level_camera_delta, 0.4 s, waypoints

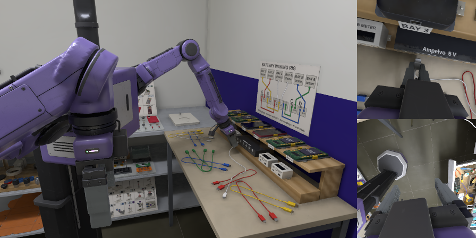R -128 241 332, 0 100 0, 21 0 -98, 94. L 290 496 1132, 44 89 11, 24 0 -97, 16. Base. Camera 556, 0 30 95, 100 1 0

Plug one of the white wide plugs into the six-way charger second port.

R500500500 L464517487493461517484 B500500500
